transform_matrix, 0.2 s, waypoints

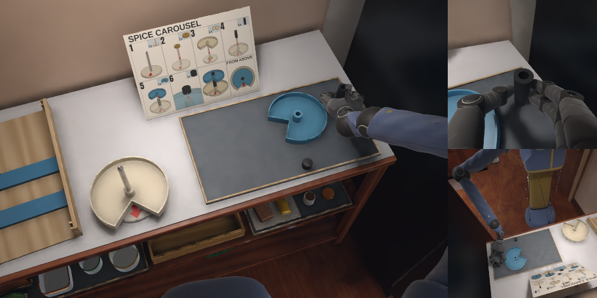R 966 -540 66, 78 -26 -57, -32 -95 -1, 28, tips 0 -27 177, 15 24 178, -15 24 178. Base. Camera 74 -7 1339, 50 -7 -86, -15 -99 0
matrix: 0.538 -0.321 0.779 0.966 -0.192 -0.947 -0.258 -0.540 0.820 -0.011 -0.572 0.066; gripper: 0.028; thumb: 0.000 -0.027 0.177; index: 0.015 0.024 0.178; middle: -0.015 0.024 0.178
base: 0.000 0.000 0.000

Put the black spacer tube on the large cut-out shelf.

matrix: 0.538 -0.321 0.779 0.966 -0.192 -0.947 -0.258 -0.540 0.821 -0.011 -0.571 0.066; gripper: 0.010; thumb: 0.000 -0.025 0.177; index: 0.015 0.020 0.178; middle: -0.015 0.018 0.178
